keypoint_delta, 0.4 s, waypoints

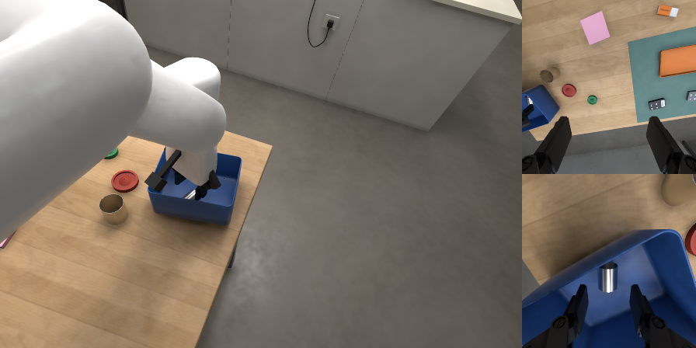R -74 567 394, -6 100 -7, -80 -1 60, 53. L -430 348 437, 0 100 0, -88 0 48, 89. Camera 646, 11 79 60, 99 -14 0

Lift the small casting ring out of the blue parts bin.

R502541501501499499501500500 L500500500
